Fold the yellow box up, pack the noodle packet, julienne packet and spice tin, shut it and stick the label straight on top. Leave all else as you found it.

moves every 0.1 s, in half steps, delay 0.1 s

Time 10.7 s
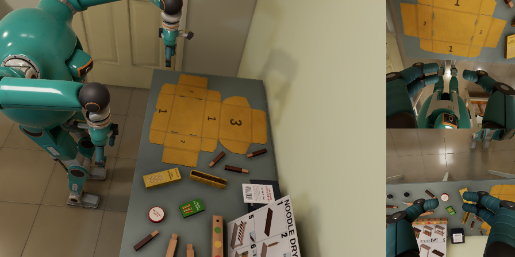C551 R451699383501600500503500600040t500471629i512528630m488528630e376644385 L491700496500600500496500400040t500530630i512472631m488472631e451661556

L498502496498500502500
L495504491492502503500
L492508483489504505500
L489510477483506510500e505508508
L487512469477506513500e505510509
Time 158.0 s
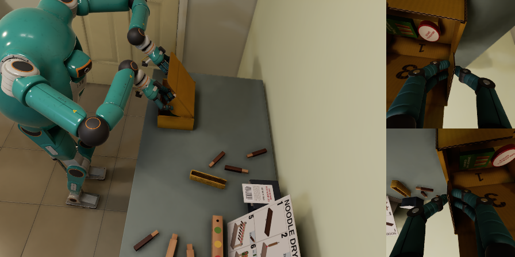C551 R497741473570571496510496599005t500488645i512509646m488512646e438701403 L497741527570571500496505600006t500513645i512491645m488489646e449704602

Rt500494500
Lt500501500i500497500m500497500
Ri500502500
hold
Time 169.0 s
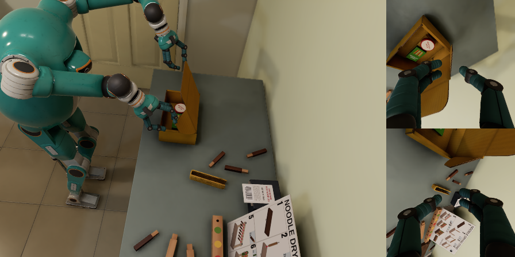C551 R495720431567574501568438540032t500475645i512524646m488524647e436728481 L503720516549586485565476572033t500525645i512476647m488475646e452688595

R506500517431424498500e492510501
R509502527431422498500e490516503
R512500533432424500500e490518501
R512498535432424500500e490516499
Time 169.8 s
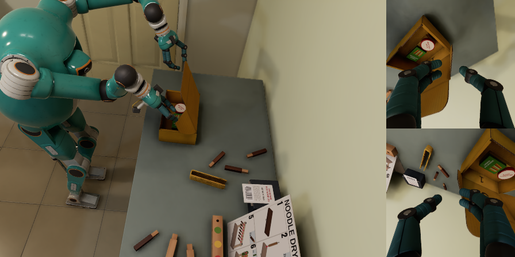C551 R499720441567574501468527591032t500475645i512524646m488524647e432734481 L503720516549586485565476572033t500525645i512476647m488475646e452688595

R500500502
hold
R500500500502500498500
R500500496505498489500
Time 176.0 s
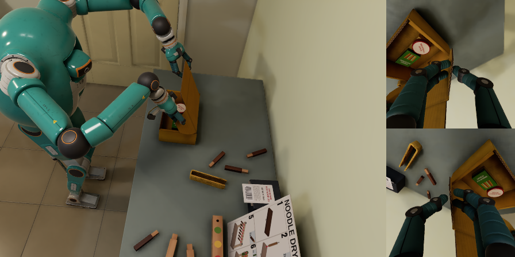C551 R507733446551586508444525579007t500487645i512513646m488510647e427699389 L510733515549586485565476572002t500510645i512493647m488489646e453695592

Rt500504500i500495500 Lt500501500i500500499m500505500
Rt500500499i500494499m500499499 Lt500498499i500502499m500501500
Rt500507497i500495498m500494497 Lt500489495i500508497m500505497
Rt500514493i500491495m500488494 L500500500502498500500t500482491i500514494m500511494
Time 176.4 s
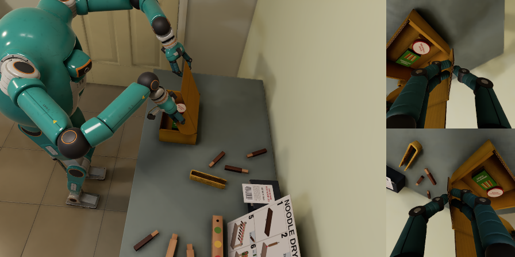C551 R507732446551586508444525579001t500489646i512507647m488508648e427699389 L510733515549586485565476572001t500511646i512493647m488492647e453695592

Rt500521489i500487493m500482491 Lt500479489i500517492m500515493
Rt500520489i500487493m500482491 L500500500500500500500
hold
Lm500514493
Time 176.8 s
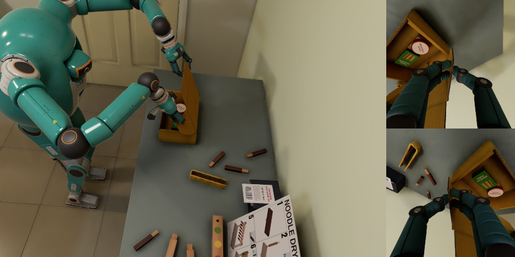C551 R507733446551586508444525579000t500491645i512505645m488507647e427699389 L510733515549586486565475572000t500508645i512495646m488493646e453695592

R500500502500502502500t500519490 L500500500498498502500
R502498504504512504500 L502498496496488504500
R503496506507520505500 L503496494495480507500
R503496506509522507500 L503496492493478509500
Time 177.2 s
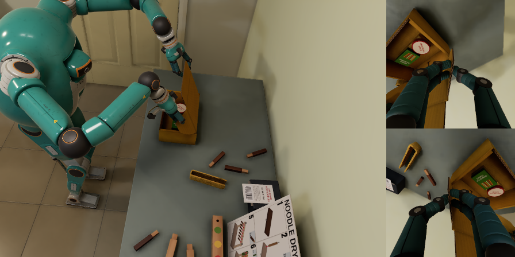C551 R507732447550586508447524581000t500492645i512505645m488507647e428699390 L510733515548587486562477575000t500508645i512495646m488493646e454695591

R503496508511526507500 L503496492491474509500
R503496512513536507500 L501496488487464508500
R504496514515546508500 L498498486485454508500
R502498516515550504500 L496500484484450504500e509498471
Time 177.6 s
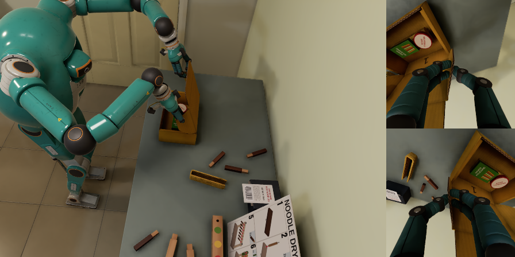C551 R507732448546589505464514592000t500491645i512505645m488507647e431699394 L511732513545589490546487588000t500508645i512495646m488493646e455695586

R498500516514550498500 L496500484486450500500
R494502517515548494500 L492504483485452494500
R492504517517548490500e505508509 L488508483483454490500
R488508517517546486500 L484512486480454486500
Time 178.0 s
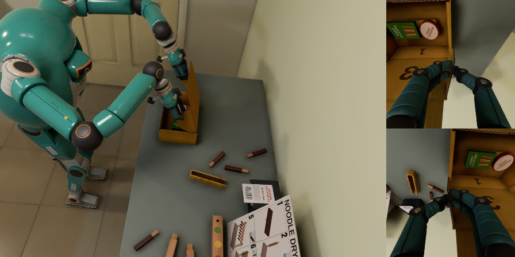C551 R507732451546589499496504600000t500491645i512505645m488507647e435701398 L510732510546589496515497599000t500508645i512496646m488492646e457695580

R486512516514542480500 L483514488482460482500
R481516512510528479500 L481518494490478479500
R478518504504510477500 L480522502499498476500m500516492
R478522498495494474500 L479524506505510473500
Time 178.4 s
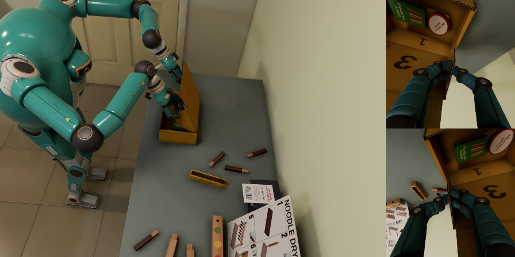C551 R504734455557582492529490595000t500491645i512505645m488507647e434705398 L506735507559581500485511598000t500508645i512496646m488491646e456700579

R475526495489484473500 L477530509509516473500
R475528493487482475500 L477534509511518473500
R477532494487486475500 L477538509509514473500
R480538498493492473500i500488494m500481490 L479542506505506473500
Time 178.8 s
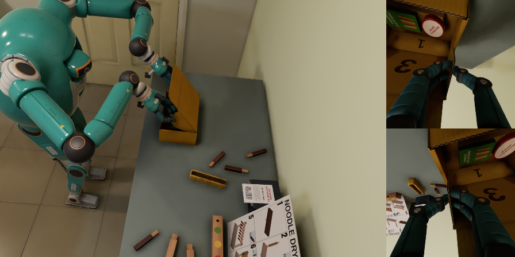C551 R499740454572569492518492598000t500491645i512505645m488507647e427710391 L502740508574567497497507600000t500508645i512496646m488492646e455704585

R480542500497498472500 L480548504501502472500
R484542500499500470500 L484550504499500470500
R488536501499502474500 L490540503499500476500
R496512500501502490500 L498512502500500498500e502502498
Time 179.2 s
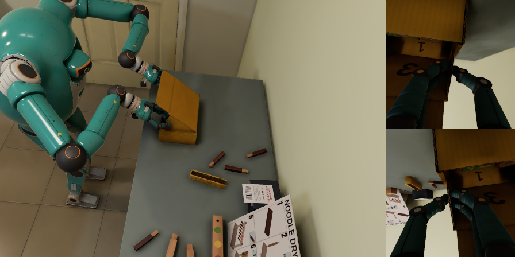C551 R496747454584554493513494599000t500491645i512505645m488507646e421720388 L498747509586552495502507600000t500508645i512495646m488492646e453713586

R504486500501500508500 L508480503502498518500
R514466496501500524500 L518458502503498530500
R522456496502502536500 L524452499504500534500
R526454495502502538500e534434512 L526454499502500534500t500481490i500517491m500515493
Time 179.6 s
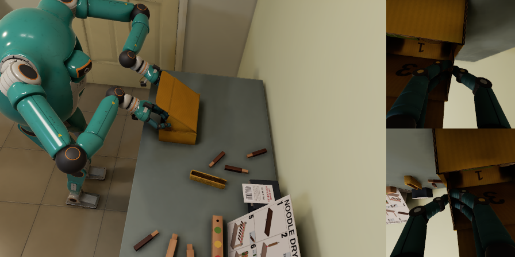C551 R496747454584553493513494599000t500492645i512505645m488507646e422718389 L499746509583556496501506600000t500508645i512495647m488492645e454709586

R524460497502500534500 L524462499501500528500
R514476498502500520500 L512478499502500516500
hold
hold
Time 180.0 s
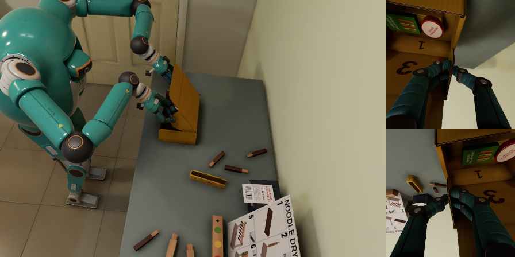C551 R500739454571570493514495599000t500492645i512505645m488507647e427708391 L503739509571570496500505600000t500508645i512495646m488492646e455702585

L500498500
R502498500
hold
Lt500488494i500511495m500510496
